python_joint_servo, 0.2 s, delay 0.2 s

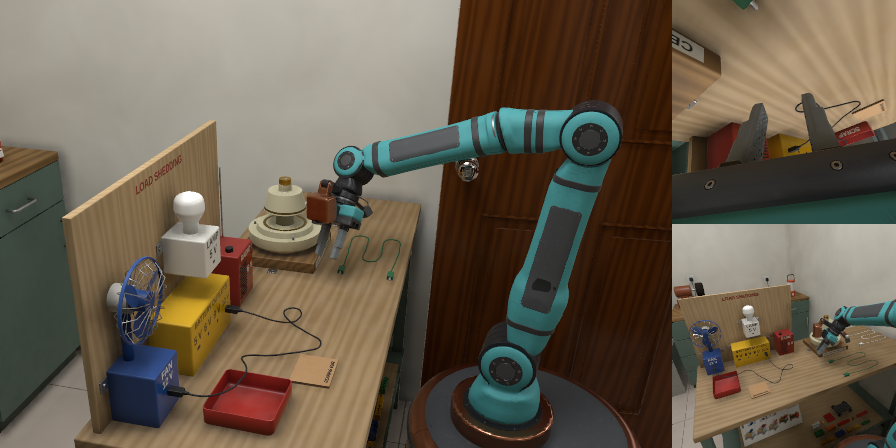R joints 11 -13 125 36 68 -87, 529 37 84, 17 53 -83, -90 43 9, 36. Camera 241 1446 792, 17 -90 -40, -98 -20 3
arm.servo_j([0.187, -0.227, 2.173, 0.637, 1.194, -1.521])
arm.gripper.move(0.036)

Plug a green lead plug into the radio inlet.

arm.servo_j([0.407, -0.140, 2.149, 0.700, 1.482, -2.078])
